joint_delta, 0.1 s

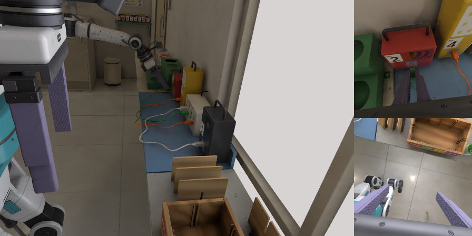R joints 152 77 -114 118 -60 115 -135, 301 -360 278, 0 0 -100, 0 -100 0, 128. L joints 88 63 -97 74 -94 46 10, 653 453 60, 57 -5 -82, -8 -100 0, 13. Torso joints 352. Base. Camera 378 -673 488, 26 85 -46, 96 -25 8

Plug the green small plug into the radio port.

L500500500501499501500488 B500500500
